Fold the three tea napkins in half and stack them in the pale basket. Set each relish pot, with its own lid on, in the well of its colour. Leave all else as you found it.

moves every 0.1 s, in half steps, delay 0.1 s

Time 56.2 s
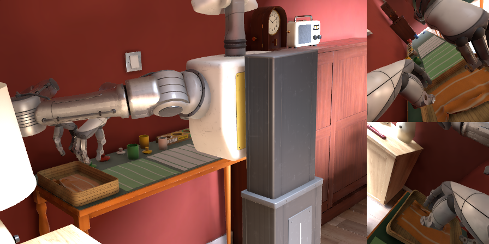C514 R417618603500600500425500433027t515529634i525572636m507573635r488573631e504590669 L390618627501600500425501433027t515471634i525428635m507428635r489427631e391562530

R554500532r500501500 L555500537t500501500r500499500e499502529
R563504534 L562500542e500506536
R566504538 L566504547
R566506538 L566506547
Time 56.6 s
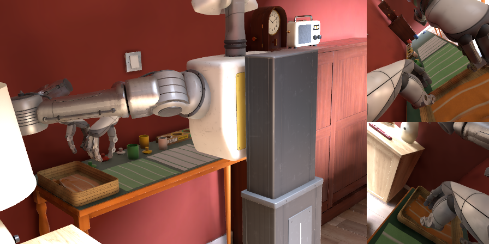C514 R427619609499600500425500434029t515528634i525573636m507574635r488574631e513593677 L400619635500600500425500433029t515472634i525427635m507427635r488426631e391562535

R563508539 L566510547
R562510538 L562512545
R560514537 L562514542
R555524537 L560522541500502500500
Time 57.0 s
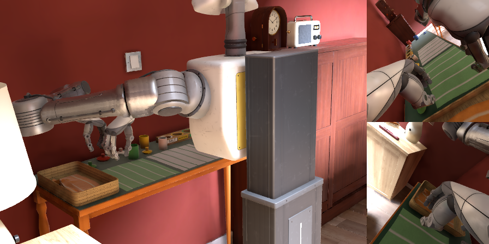C514 R440621617499600500425499434029t515528634i525573636m507574635r488574631e525596685 L413621645500600500425500433029t515472634i525427635m507427635r488426631e392566544

R554534536 L560532541
R554544536 L558544540e514530547
R550548534500502500500 L555550537502502501500e516530548
R544548529 L546548532
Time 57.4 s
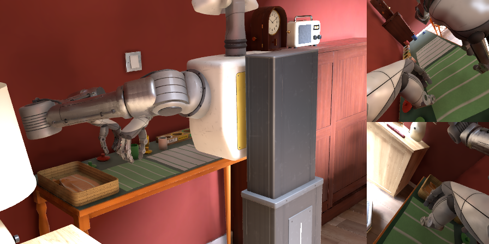C514 R451628625500600500425500434029t515528634i525573636m507574635r488574631e539601690 L425628655500600499425500434029t515472634i525427635m507427635r488426631e394571554

R536544522 L537542525
R525534517 L527532518
R517524511 L519522512
R511512505 L511510505
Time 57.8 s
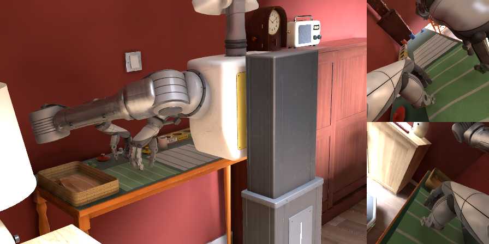C514 R459637631499600500425499434029t515528634i525573636m507574635r488574631e551606692 L433638661499600500424499435029t515472634i525427635m507427635r488426631e397577561

L504502500
hold
hold
hold
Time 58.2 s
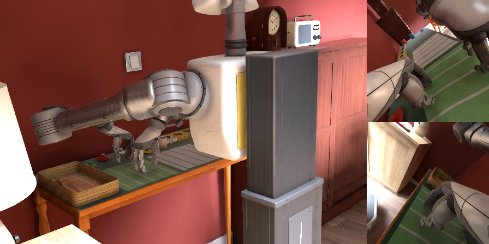C514 R460639632500600500425500434029t515528634i525573636m507574635r488574631e552606692 L435639661499600500424500435029t515472634i525427635m507427635r488426631e398578562

hold
R501506498502502501500 L501506498
R499514497 L501514498
R499518497 L501518498
R501520498501500498500 L501518498
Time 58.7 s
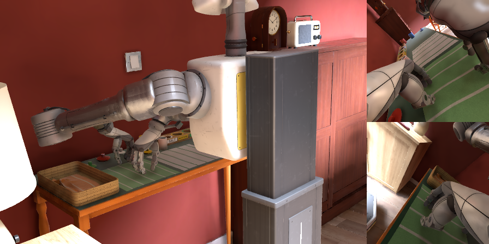C514 R460641631499600500424500435029t515528634i525573636m507574635r488574631e552607691 L434641661500600500424500435029t515472634i525427635m507427635r488426631e398579562

R501520498 L501518498
R501518498 L501516498
R501510498 L503510499
hold
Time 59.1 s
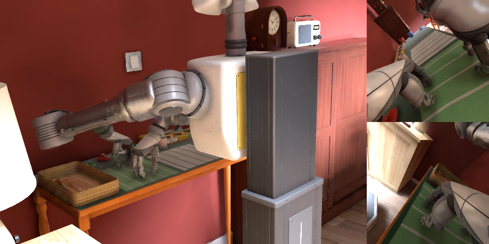C514 R460645631501600501424501435029t515528634i525573636m507574635r488574631e553609690 L434645661500600500424500435029t515472634i525427635m507427635r488426631e399581562

hold
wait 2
R501502498 L501502498
R501504498 L501504498
R503506499 L501504498
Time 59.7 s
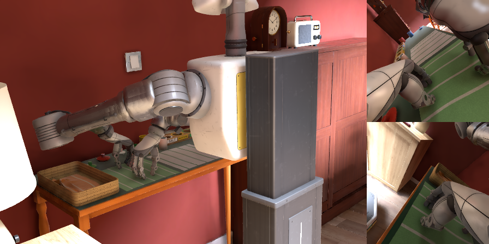C514 R459646631500600501424501435029t515528634i525573636m507574635r488574631e553609690 L434646661500600500424500435029t515472634i525427635m507427635r488426631e399582562

R502506501 L501504498
R502508501
hold
L501506498
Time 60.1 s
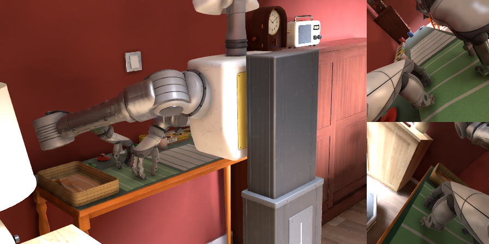C514 R459646631500600501424500435029t515528634i525573635m507573635r488574631e553610689 L434646661500600500424500435029t515472634i525427635m507427635r488426631e399582562

Rt501504500i500497500m500497500r500497500 Lt501496500i500503500m500503500r500503500
R502506501t501505500i500495500m500495500r500495500 Lt501495500i500504500m500505500r500504500
Rt501506500 L501504498r500504500
Rt501506500i500494500m500495500r500495500 Lt501495500i500505500m500505500r500505500
Rt501506500i500498500m500495500r500495500 Lt501495500i500501500m500505500r500504500
R503506499t501507499m500495500r500495500 Lm500505500r500505500
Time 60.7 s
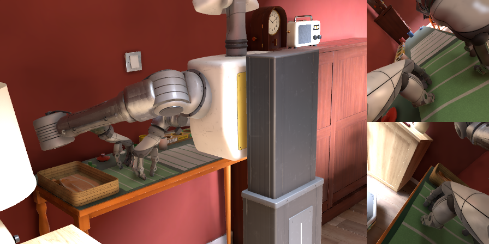C514 R459646631500600500424500435022t515531635i525571636m506568635r488569631e553610689 L434646662500600501424500435021t516467634i525428636m507432635r489431631e399582562

R503506499t501507499i500499499m500495500r500495500 Lt501496500m500505500r500505500
R503504499t501507499m500495500r500495500 Lt501496500m500505500r500505500
Rm500495500r500495500 Lt501495500m500505500r500505500
Rt501504500m500495500r500495500 Lt501495500m500505500r500505500
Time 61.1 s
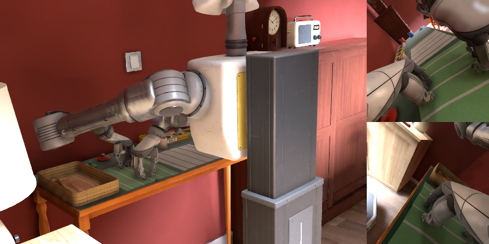C514 R459646631500600500424500435013t516537634i525571636m506562635r488562631e553610689 L434646661500600501424500435014t516463635i525428636m507438635r489437631e399582562

R503504499t501505500m500495500r500495500 Lt501495500m500505500r500505500
R503506499t501505500m500495500r500495500 Lt501494500m500505500r500505500
Rt501506500m500494500r500495500 Lt501493500m500505500r500505500
Rt501508497i499496499m500498499r500501500 Lt501492499m500505500r500505500
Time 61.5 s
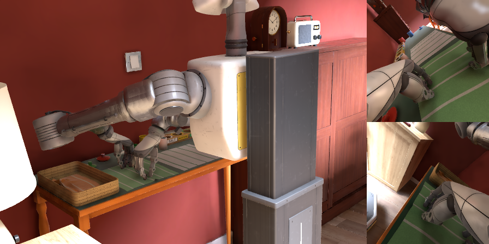C514 R459646631500600501424501435008t517539635i525570635m507556636r488556631e553609689 L434646661499600500424500435008t517461635i525428636m507445636r489443631e399582562

R501506498t503523491i498488497m499494497r500501500 Lt502490499r500504500
Rt504535483i498481494m499491494 Lt502487496i499505499m500502499r500498500
Rt504532483i498483493m499490494 L504504500t503473489i499514496m499506496r500498500
R502504501t502524486m500491495 Lt505462481i498520493m498511493
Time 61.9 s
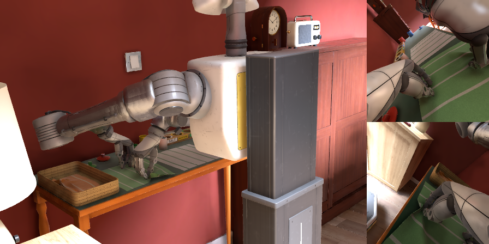C514 R459646631500600501424501435000t519553631i524562633m506552634r488556631e553610689 L434646661499600500424499435002t517457636i525430635m507448636r489447631e399582562

R503504499t502522487i498486494m500496498 Lt505465481i498517494m499512494
R503506499t502521488 L502500496t503471484m498510495
Rt502521488i498484494 L502502496t503472483
Rt502521488 L501504498t503474484
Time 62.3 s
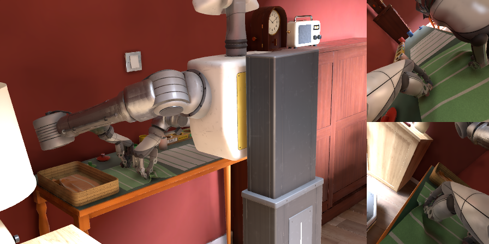C514 R459647631500600501424500435000t520556630i525564634m506545630r488556631e553610689 L434646661499600500424500435000t520443631i525435634m505457631r489445631e399582562

Rt502521488 Lt503474485
Rt502521488 L503506499t503475485m500501499
Rt502521488 Lt503474485
Rt502521488 L501504498t503474484
Rt502521488 Lt503474484
Rt502521487 Lt503474484
Rt502521487r500499500 Lt503474484
Rt502521487 Lt503474484
Rt502521488 Lt503474484
Rt502521488 Lt503474484
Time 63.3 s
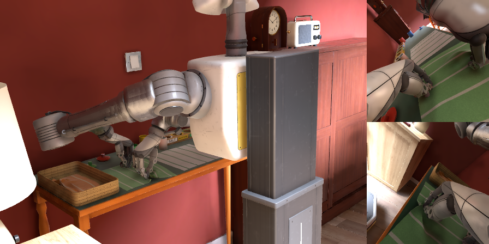C514 R459647631500600501424500435000t520557630i525564634m506545631r488555631e553610689 L434646661500600500424500435000t520443631i525435634m506457631r489445631e399582562

Rt502521488 Lt503474484
Rt502521488 Lt503474484
Rt502521487m500498499 Lt503474484
Rt502521487 Lt503474484
Rt502521487 Lt503474484
Rt502521488 Lt503474484
Rt502521488 Lt503474484
Rt502521488 Lt503474484
Rt502521487 Lt503474484
Rt502522487 Lt503474484
Rt502522487 Lt503474484
Rt502521487 Lt503474484
Rt502521487 Lt503474484
Rt502521487 Lt503474484
Rt502521488 Lt503474484
Rt502521488i497483494 Lt503474484
Rt502521488 Lt503474484
Rt502522487 Lt503474484
R501506498t502522487 Lt503474484
Rt502522487 Lt503474484
Rt502522487 Lt503474484
Rt502522487 Lt503474484
Rt502522487 Lt503474484
Rt502522487 Lt503474484
Rt502522487 Lt503474484
R501504498t502522487 L503502499t502481490i498513496m500500501
R501502498t502522487 L503500499t502476486i498515494m500501500
R501498498t501519489i498484494m500499500 L501496498t502479489i498514495m500499500
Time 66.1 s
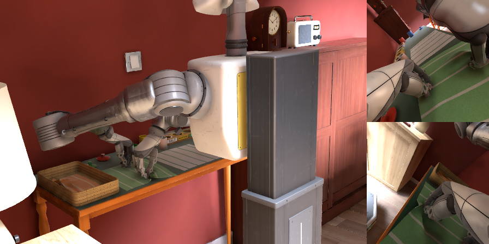C514 R459646631500600500424500435000t520556630i525564634m506545630r488555631e553610689 L434646661500600500424500435000t520443631i525435635m506457631r489445631e399582562

R503494499t499505497i499490497m500506502r500503500 L501492498t500494496i499510497m500493501r500497500
R503488499t497489503i500495500m501512504r500506500 L503486499t498510502i499507500m501488503r500495500
R501482498t496480504i499500500m501514503r500508499 L503482499t497519503i500502501m502483505r500491500
R502480496t497485504i499498500m501514504r500505500 L503480499t498513503i500504501m501489504r500496500
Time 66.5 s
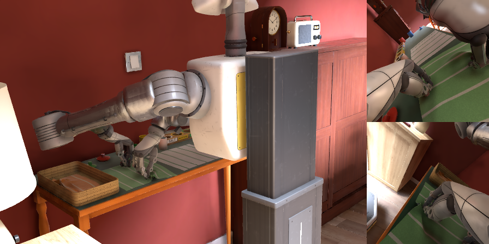C514 R459645631500600501424501435000t519554630i525564635m506548631r488557631e553609690 L434645661500600500424500435000t519446632i525436635m506453631r489443631e399582562

R502478496t497486503i500502500m500514503r500506500 L504478502t498513502i500499500m500490503r500496500
R503480499t499495501i500501500m500507501r500503501 L503478504499502497500t499506501i500500499m499493501r500499500
R503482499t499494500i500504500m500506500r500505500 L503482504t499506500i500496499m500492500r500496500
R501486498t500497500i500502500m500502500r500502500 L504486502500500500500t500501500i500499500m500496501r500499500
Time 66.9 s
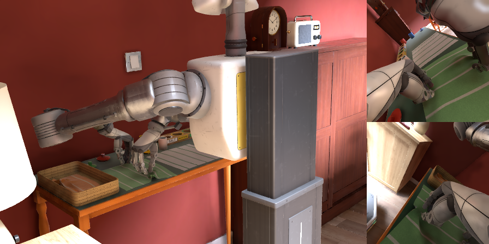C514 R459641631500600501424501435010t516538634i525564635m507564635r488565631e552607691 L434641662500600500424500435006t517461634i525438635m506440635r488437631e398580562

R501488498t499495500i500505500m500505500r500505500 L504488502t499504500i500496501m500495501r500496500
R501492498t499493500i500507500m500507500r500507500 L504492500t499506500i500494500m500494500r500494500
Rt498490500i500510500m500510500r500510500 L503496499t498510500i500491500m500491500r500490500
R503498499t498489500i500511501m500511501r500510500 Lt498511500i500489500m500490500r500489500
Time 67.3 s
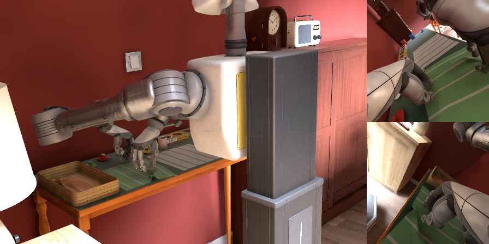C514 R459639631500600501424501435021t515532634i525569635m507570635r488570631e551606691 L435639662500600500424500435016t516465634i525433636m506433635r488433631e398579563

Rt498490500i500510501m500510501r500509500 Lt498511500i500489500m500489500r500489500
Rt499494500i500506500 L503498499t499509500i500491500m500491500r500491500
Lr500495500
hold
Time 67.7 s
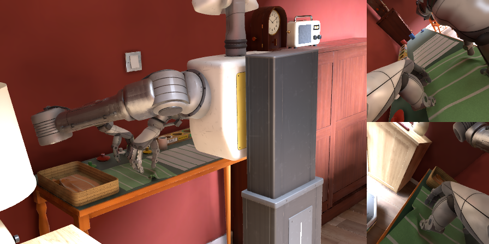C514 R459639631500600501424501435046t514520634i525582636m507582636r488582631e551606691 L435639662500600500424500435042t514478634i525420635m507420635r488419631e398579563

hold
hold
R501500498
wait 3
R503500495497502501500t500501500i500499500m500498500r500499500 L502502501
R505504491497506501500t500503500r500498500 L502506501500502500500r500499500
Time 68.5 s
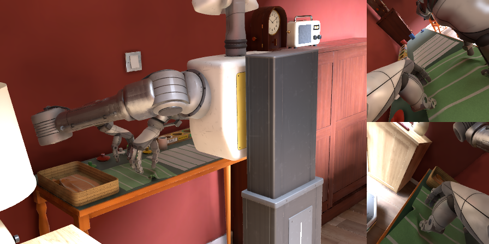C514 R459639631500600501424501435047t513519634i525582635m507583636r488583631e551606691 L435639662500600500424500435047t513481634i525418635m507418635r488417631e398579563

R506508488500506500500m500499500r500497500 L502510501
R505510485500506500500t501508499i500496500m500498499r500497500 L500512500
R504512488t500501500i500499500m500498500r500499500 L500516500
R503516495499502502500t500502500i500499500r500499500 L502518501499502502500
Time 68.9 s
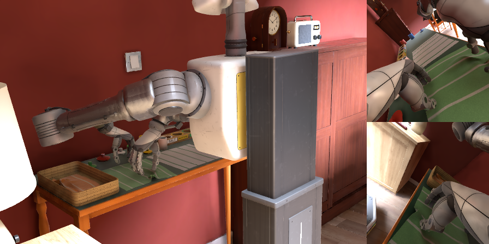C514 R460641629500600500421500438041t514523634i525580635m507581635r488580631e552609690 L435641663500600500423500436047t513481634i525418635m507418635r488416631e399580563

R503518499t500509498i500495499m500496499 L503516499
R503516499t500499500i500498500m500499500 L503512499
R501512498 L501508498
R501508498 L501506498
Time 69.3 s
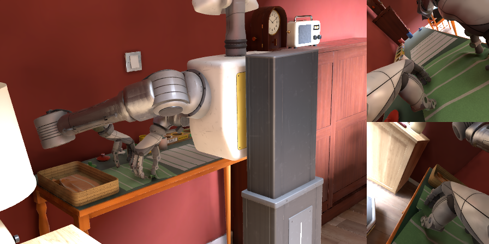C514 R460644628500600499421499439031t515529633i525576635m507577635r488579631e553611688 L435645663500600499423499436047t513481634i525418635m507418635r488416631e399582564

Ri500501500
R503500499
hold
hold
R503500499
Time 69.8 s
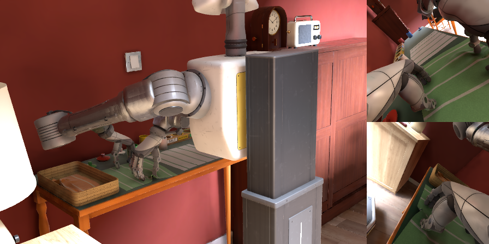C514 R460646628499600499421499439039t514523634i525578635m507578635r488579631e554612688 L435646663500600499423499436047t513481634i525418635m507418635r488416631e400582564

R501504498 L503502499
R501506498 L503504499
R501506498 L503506499
R502506501 L501506498i500499500m500499500
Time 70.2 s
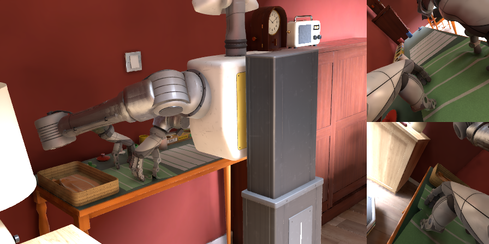C514 R460646628499600499421499439039t514523634i525578635m507578635r488579631e554612687 L435646663500600499423500436047t513481634i525418635m507418635r488416631e400583564

hold
L501506498500500500500
Rm499500500
Rt500503500i500497500m500497500r500496500 Lt501496500i500503500m500503500r500504500
Rt501505500i500496500m500495500r500495500 Lt501495500i500504500m500504500r500505500
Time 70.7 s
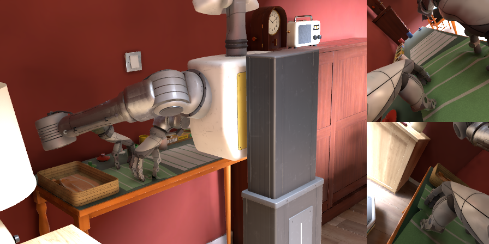C514 R460646628499600499421499439039t514523634i525578635m506578635r488579631e554612687 L435646663500600500423500436047t513481634i525418635m507418635r488416631e400583564

Ri500496500r500495500 Lm500504500r500505500
Ri500496500m500495500r500495500 Lt501495500i500505500m500504500r500505500
R501504498t501505500i500496500m500495500r500495500 Lt501495500m500504500r500505500
Ri500496500m500495500r500495500 L499504497t501495500i500505500m500504500r500505500
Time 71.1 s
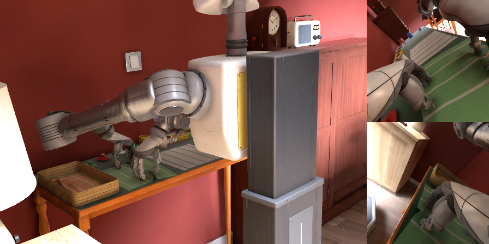C514 R460646628500600500421500439032t514524634i525573635m507573635r488572631e554612688 L435646663500600500423500436041t514478634i525420635m507423635r488423631e400583564

Rt501506500i500496500m500495500r500495500 L499506497t501494500i499505500m500504500r500505500
Ri500496500m500495500r500495500 Lt501494500i499505500m500504500r500505500
Rt501507500i500496500m500495500r500495500 Lt501494500i499506500m500504501r500505500
Rt501508500i500495500m500495500r500495500 L499504497t501493499m500504500r500505500
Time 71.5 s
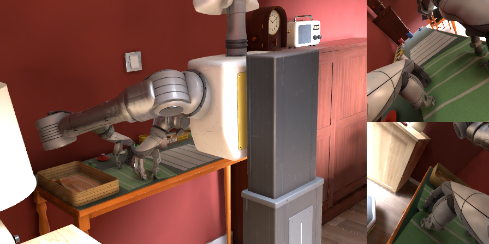C514 R460646628500600500421500439026t514525635i525568635m507566635r488566631e553612688 L435646663500600500423500436033t514474635i525422636m506428635r488430631e400583564

Rt501504499i500495500m500495500r500495500 Lt501494500i500502500m500505500r500505500
Ri500495500m500495500r500495500 Lt501495500m500506500r500505500
Ri500495500m500495500r500495500 L497506496t501496500i500501499m500505500r500505500
R501504498i500495500m500495500r500495500 Lt501495500m500505500r500505500
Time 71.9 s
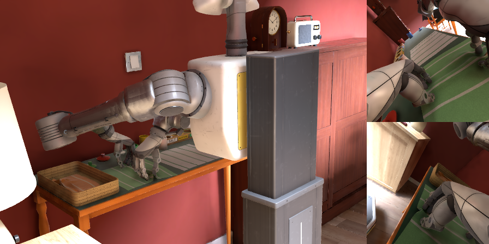C514 R460646628500600500421500439019t514525635i525562635m507560636r488559631e553612688 L435646663501600500423500436023t516467635i525423636m507433636r488436631e400583564

Ri500495500m500494500r500495500 L499504497t501495500m500506500r500505500
Ri500494500m500494500r500494500 Lt501495500m500506500r500505500
Ri500494499m500495499 Lt501495500m500506500r500506500
R504506500i500493498 Lt501494499i500499500m500506499r500506500
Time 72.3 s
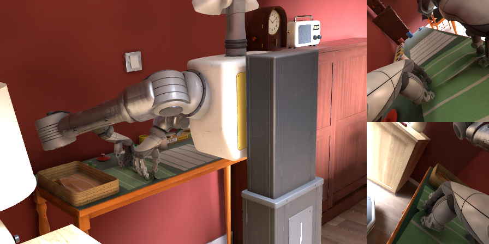C514 R460646628499600499421499439010t515529634i525556636m507554636r488553632e553612687 L434646663500600500423500436016t516464635i525424635m507440636r488442632e400583564

Rt501515497i498492497m499496498 Lt501493499m500506499r500506500
Rt503528491i496488494m499493496 Lt501493499m500506499
Rt504538485i496485492m499491495 Lm500505500
R501504498t504533486i497484492m499491495 Lt501494499i500499500
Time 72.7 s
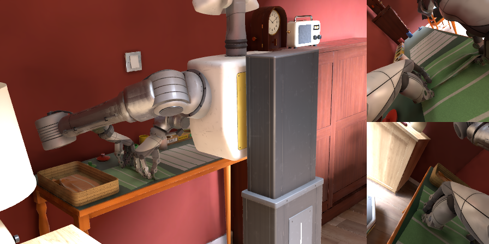C514 R460646628500600499421499439000t516536633i522550634m506550634r488551632e554612687 L434646663500600500423499436009t517461635i525424635m507447635r488449632e400583564

Rt504532486i497483492 L503506499t501493499
Rt504533485i497482491
R503506499t504534485i496482490 Lt501493500
Rt504534485i495482491 Lt501493499
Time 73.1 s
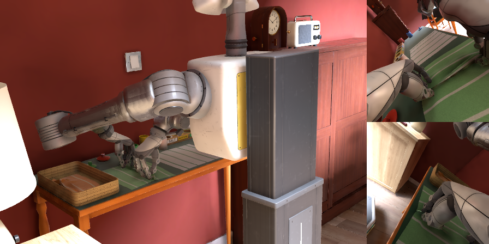C514 R460646628499600499421499439000t516537633i524550634m508550634r488551632e554612687 L434646663500600500423499436007t517459635i525423635m507448636r488449632e400583564

Rt504534485 L504506497t501492499r500498500
Rt504534485m497490495 Lt502482494i499508499m499505498r500493500
Rt504535484 L503506499t504469486i498515496m499509495
Rt504535484 Lt505461479i498520494m499512493r500496500
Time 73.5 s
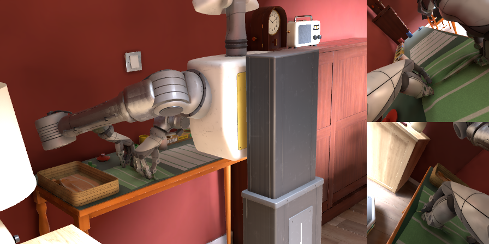C514 R460646628499600499421499439000t516537633i524549634m508550634r488551632e554612687 L434646663500600500423500436000t518451634i524427635m506449636r488445631e400583564

Rt504535484 L501502498t503473484
Rt504535484 L501500498t502478487i499513496m500505497
Rt504535484 L503502499t501480488
Rt504535484 Lt501481488
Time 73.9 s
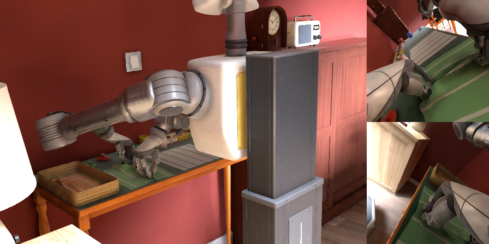C514 R460646628499600499421499439000t516537633i524549634m508550634r488551632e554612687 L435647663500600500423500436000t521438629i525430634m506459629r488442632e400583564

Rt504535484 Lt501481488m500499501
Rt504535484 Lt501481488
Rt504535484 Lt501481488
Rt504535484 Lt501481488
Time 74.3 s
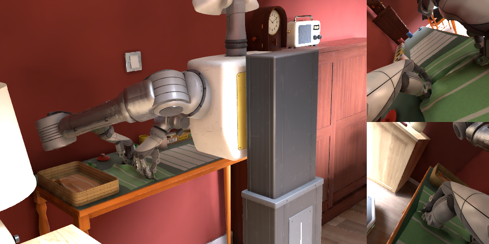C514 R460646628499600499421499439000t516537633i524549634m508550634r488551632e554612687 L435647663500600500423500436000t521438629i525430634m506458630r488442632e400583564

Rt504535484 Lt501481488
Rt504535484 L501500498t501481488
Rt504535484 L501498498t501481488
Rt504535484 L503492499t501484490i498514496m500499500
Rt504535484 L503486499t499498498i499513499m501493502r500498500
Rt504535484 L501480498t496516504i500510501m501486504r500496500
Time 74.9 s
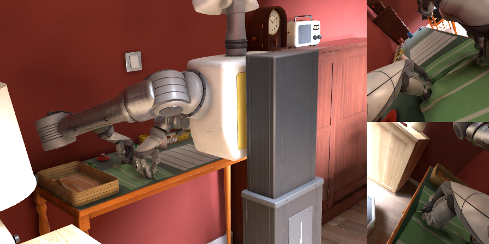C514 R460646628499600499421499439000t516537633i524549634m508550634r488551632e554612687 L435646663500600500423500436000t521438629i525429634m506458630r488442632e400583564

Rt504535484 L501478498t496522505i500506501m502480506r500493500
Rt504535484 L504478497i500506500m501485504r500497500
Rt504535484 L504476496t497515503i500499500m500487503r500496500
Rt504535484 L503476495t499506501i500501500m499495501r500499500
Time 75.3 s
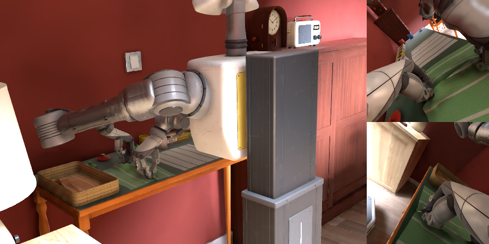C514 R460646628499600499421499439000t516537633i524549634m508550634r488551632e554612687 L435642662500600500423500436003t517458634i525437636m507440635r488437632e399581563

Rt504535484 L503480495500498500500t499506500i500496500m500495500r500496500
Rt504535484 L503484495t500502500i500498500m500497500r500498500
Rt504535484 L504488496t499505500i500495500m500495500r500495500
Rt504535484 L504492497t499507500i500493500m500493500r500493500
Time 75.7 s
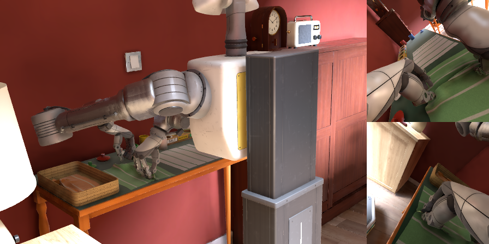C514 R460646628499600499421499439000t516537633i524549634m508550634r488551632e554612687 L435638662500600500423500436014t516464634i525434636m507434635r488433632e398579562

Rt504535484 Lt498510500i500490500m500490500r500491500
Rt504535484 L501498498i500493500
Rt504535484 Lm500496500
Rt504535484
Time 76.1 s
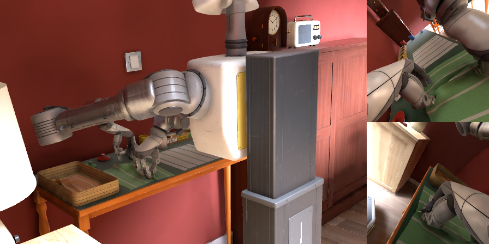C514 R460646628499600499421499439000t516537633i524549634m508550634r488551632e554612687 L435637661500600500423500436033t515474634i525425636m507424635r488424632e398578562

Rt504535484
Rt504535484
Rt504535484 L503500499t500499500i500501500m500501500
Rt504535484 L504500496
Rt504535484 L508502493t500498500m499500500r500502500
Rt504535484 L510506489503500499500t501494499i500503499m500501500
Rt504535484 L510508489t500499500i500502500
